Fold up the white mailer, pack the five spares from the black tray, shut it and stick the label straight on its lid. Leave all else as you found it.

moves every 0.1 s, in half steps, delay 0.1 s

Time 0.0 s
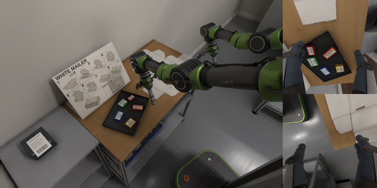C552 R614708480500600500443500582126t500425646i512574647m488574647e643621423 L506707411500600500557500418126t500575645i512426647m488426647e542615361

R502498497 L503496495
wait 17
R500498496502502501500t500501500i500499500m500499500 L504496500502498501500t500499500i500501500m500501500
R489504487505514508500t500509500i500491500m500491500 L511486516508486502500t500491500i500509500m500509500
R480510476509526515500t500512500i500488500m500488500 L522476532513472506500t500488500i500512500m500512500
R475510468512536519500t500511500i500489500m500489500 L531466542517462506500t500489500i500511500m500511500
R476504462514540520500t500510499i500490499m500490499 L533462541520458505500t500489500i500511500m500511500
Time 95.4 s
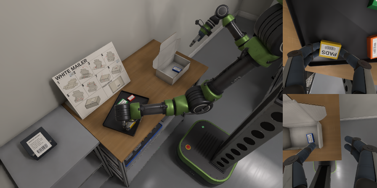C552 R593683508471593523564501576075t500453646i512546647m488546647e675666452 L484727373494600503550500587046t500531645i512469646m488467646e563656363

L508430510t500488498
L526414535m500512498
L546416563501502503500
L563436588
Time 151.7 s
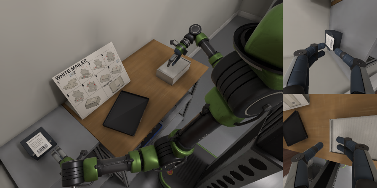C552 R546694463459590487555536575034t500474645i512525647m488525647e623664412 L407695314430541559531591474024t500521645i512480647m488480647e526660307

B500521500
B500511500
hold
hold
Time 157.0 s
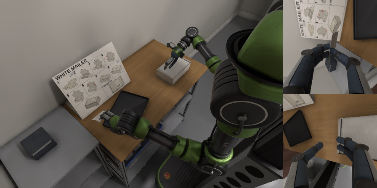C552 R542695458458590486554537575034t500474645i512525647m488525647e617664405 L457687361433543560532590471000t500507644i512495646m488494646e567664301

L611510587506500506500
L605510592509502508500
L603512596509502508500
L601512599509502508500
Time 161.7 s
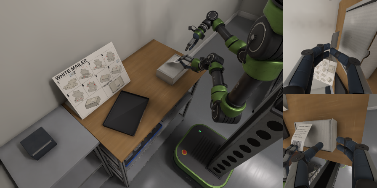C552 R584695505458590486554537576034t500474645i512525647m488525647e659664452 L566695473427521565516598486000t500507644i512495646m488494646e594666353

hold
hold
hold
L497510501501498498500
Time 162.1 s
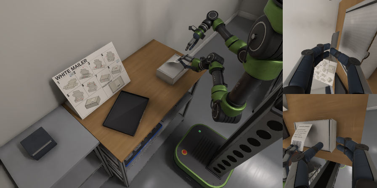C552 R584695506458590486554537576034t500474645i512525647m488525647e659664453 L566695474427521565516598486000t500507644i512495646m488494646e594666354

L497520505501496498500
L497526505
R496500495 L499528502499496497500
R469502478496500500500 L503530495490498489500
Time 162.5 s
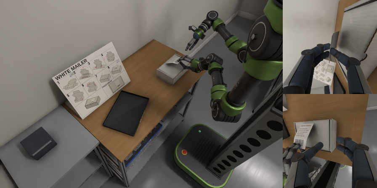C552 R584695506458590486554537576034t500474645i512525647m488525647e659664452 L566698474426521564517598487000t500507644i512495646m488494646e594666355

R435504458490500496500 L508532491480500479500
R406506440486498496500 L509532489472500469500
R389510428483498494500 L508528491470500465500
R384514417480498495500 L506522494470500465500
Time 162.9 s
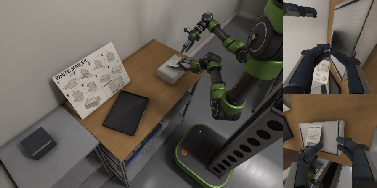C552 R574696499460590481555540574034t500474645i512525647m488525647e657664453 L567704473429536561528593477000t500507644i512495646m488494646e595666357

R389520413475500494500 L504516498472500469500
R406538417475500494500 L501510498480500479500
R428556430477500495500 L501504498488500485500
R457566452 L498502499494500491500
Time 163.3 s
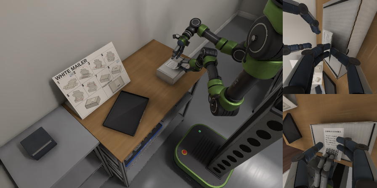C552 R557700486464588469556547569034t500474645i512525647m488525647e650662455 L567707473437555554542583465000t500507644i512495646m488494646e595665362

R479562473491500499500 L498500499494500494500
R493544489
hold
Ri500503501m500505502
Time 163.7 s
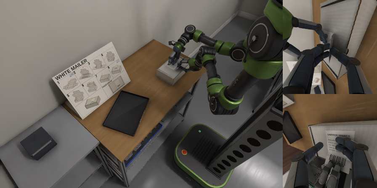C552 R553708482465587465556550566031t500474645i512522646m488521645e647661456 L567707473439559553545581462000t500507644i512495646m488495646e594665364

R500514496i500505501 L500498500
Ri500506502m500508503
Ri500507502m500509503 Lt500492497m500510495
Ri500508502m500511503 Lt500496498i500505498m500505497
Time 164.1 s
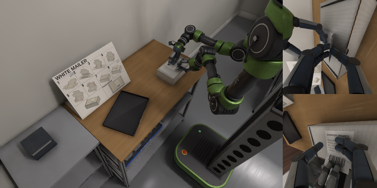C552 R553708482465587465556549566029t500474645i512521645m488520645e646661456 L567707473439559552545581462000t500507644i512495646m488495646e594665364

Ri500509502m500512503 Lt500500499i500501500m500500501
Ri500510503m500513504 Lt500501500i500498500m500498500
Ri500511503m500514504 Lt500503500i500497500m500497500
Ri500511503m500514504 Lt500504500i500496499m500496499
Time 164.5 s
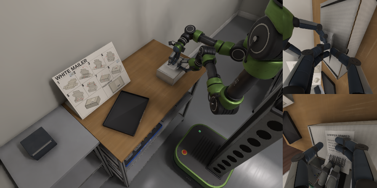C552 R553708482465587465556549566030t500474645i512522645m488521645e646661456 L567707473439559552545581462000t500508644i512494647m488493647e594665364

Ri500512503m500515504 Lt500507501i500492500m500493500
Ri500513503m500516504 Lt500508501m500493500
Rm500517504 Lt500508502m500495501
Ri500514503m500517504 Lt500507501
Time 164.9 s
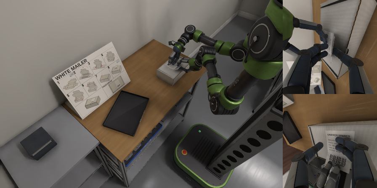C552 R553708482465587465556549566031t500474645i512523646m488522645e646661456 L567707473439559553545581462011t500515645i512487646m488487646e594665364

Rm500518504 Lt500506501
Ri500514503m500519504 L500500500496500495500
Ri500515503 L500498500489500487500
Rm500520504 L501498498482500480500t500500501
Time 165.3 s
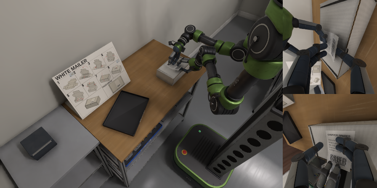C552 R552708482465587465556549566032t500474645i512523646m488522646e646661456 L567707473439560552546580461019t500522646i512485647m488485647e594665364

Ri500515503m500521504 L505498496478500475500t500499500
Ri500516503 L507498493478500475500t500498500
Rm500522504 L512498488482500480500t500497499
Ri500517503m500523504 L517498484487500487500
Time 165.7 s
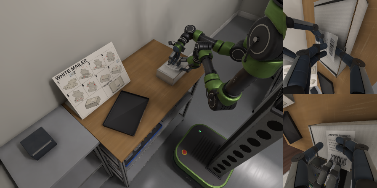C552 R552708482465587465557549566032t500474645i512523646m488522646e646661456 L567707472448573545556569453018t500520646i512485647m488485647e593665370

L524498477t500499499
Rm500524503 L524496477t500500499
Ri500517503
Rm500523503
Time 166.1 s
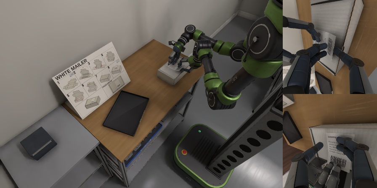C552 R553708482465587465557549566034t500474645i512525646m488524647e647661456 L570708470451576542558564451015t500517646i512485647m488485647e593664371

L505498496t500499500
hold
Ri500516502
Lt500499500
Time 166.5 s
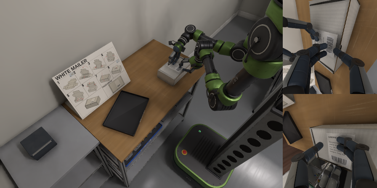C552 R552707481465587465556549566034t500474645i512526647m488525647e646661456 L571707469451577541559564450015t500517645i512485647m488485647e594665370

Rm500523502
L499502502
L498502503
hold
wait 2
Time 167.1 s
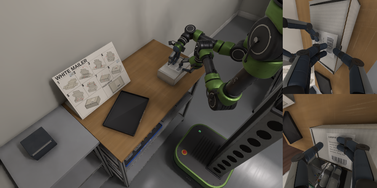C552 R552707481465587465556549566035t500474645i512526646m488526646e646661456 L571707469451577541559564450014t500516645i512485647m488485647e594665370

R504504498501500498500t500501500i500508502m500512502 L485484474506500506500t500504500i500496500m500495500
R504490498506498494500t500504499i500499500m500500501 L467470447510500511500t500513500i500487500m500487500
R502484501516498486500t500510497i500494499m500494499 L448458421514502516500t500520500i500479500m500479500
R502478504525500478500t500510497i500492498m500492498 L434454408516502519500t500519500i500480500m500481500
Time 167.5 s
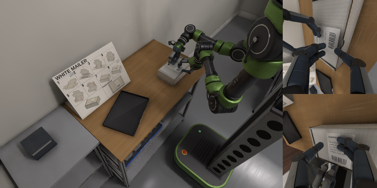C552 R552707482467588467557547567033t500476645i512526647m488526647e646662456 L568705465449574544556567452028t500523645i512479647m488478647e594665366

R502480508534502471500t500513496i500488497m500487497 L427454401520502521500
R504488509536502468500i500491498 L421456400520500521500
R500500512539502467500t500494503i500502502m500502502 L418460401519500523500
R500508512536502468500t500497502i500501501m500501501 L419462406519500523500
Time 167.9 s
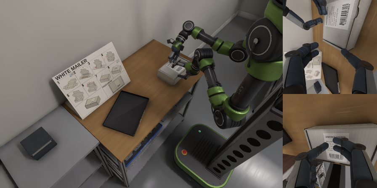C552 R553705483481597483563525573008t500489641i512515644m488514644e645661455 L556697450442563551548578459059t500539645i512462647m488463647e596666347

R498514508531502472500t500493504i500503502m500503502 L429466417515500521500
R499516506524502480500t500501500i500499500m500498500 L441472431513500517500
R499518502517500487500t500506499i500495499m500495499 L463480454
R502520501509500494500t500498501i500500501m500501501
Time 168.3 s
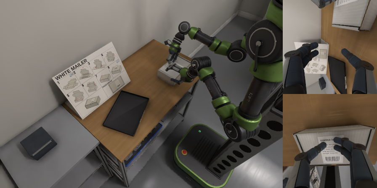C552 R553708485496600500566503575017t500483644i512518646m488517646e641660454 L544692437436552557539585466060t500539645i512462647m488463647e602663333

R503522499m500502501 L496496491502500504500
R503520499
R503514499
R503510499m500502500
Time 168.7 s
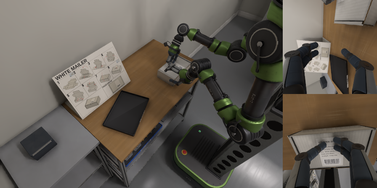C552 R553710485497600502566500575017t500482645i512517646m488517646e640660454 L543691435435550557537587467060t500539645i512462647m488463647e605662330

R503500499i500502500
R504488498 L499500502
R516482486t500497501
R531482472
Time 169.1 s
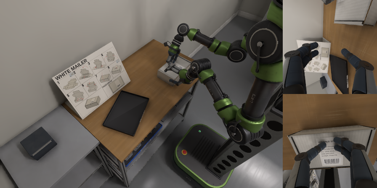C552 R553709485498600502566500575020t500481645i512518646m488518646e640660454 L542691435435550557537587467060t500539645i512462647m488463647e604662330

R545490462t500499500
R546500460t500501500
R535510470i500499500
R519518484
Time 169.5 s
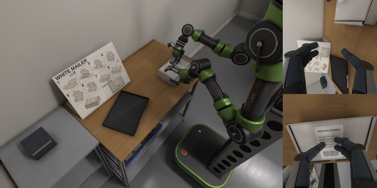C552 R559708480497600503566500575021t500480646i512519647m488518646e646662450 L543691435435550557537587467060t500539645i512462647m488463647e604662330

R509522494
R501520498
R501514498 L501500498
R503510499t500499500
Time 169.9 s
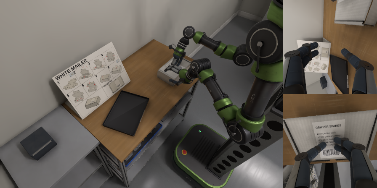C552 R560710478497600502566500575019t500482645i512518646m488518646e648663448 L542691435435550557537587467060t500539645i512462647m488463647e604662330

R502500501
R504488498m500499500
R515482488t500498501m500500501
R529482476t500499500
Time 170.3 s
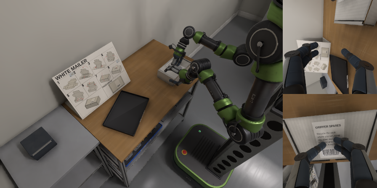C552 R561710478497600502566500575020t500481645i512518646m488518646e648663448 L542691435435550557537587467060t500539645i512462647m488463647e604662330

R541490464
R545500462
R531510472
R518518485
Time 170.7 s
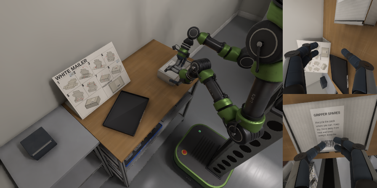C552 R567708473497600503566500575021t500480645i512518646m488518647e654664445 L543691435435550557537587467060t500539645i512462647m488463647e605662330

R506520494
R503520499
hold
R503506499t500495500i500505500m500505500
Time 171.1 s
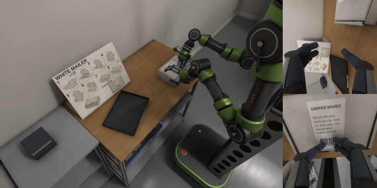C552 R568711472498600502566500575021t500480645i512518646m488518647e656665444 L542691435435550557537587467060t500539645i512462647m488463647e604662330

R505478503t500485500i500516500m500515500
R511444509501500503500t500475500i500525500m500525500
R528414527503500514500t500480500i500520500
R550402545508498526500t500492500i500509500m500509500
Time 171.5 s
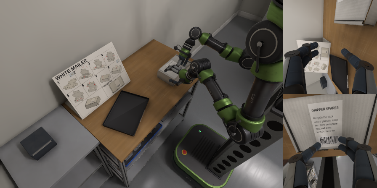C552 R568706473497600503566500575054t500463645i512534647m488534647e656665444 L542691435435550557537587467060t500539645i512462647m488463647e604662330

R567406560510498534500i500501500m500501500
R573410568510496537500t500503500m500498500
R566424564510496534500m500498500
R556438553508498529500
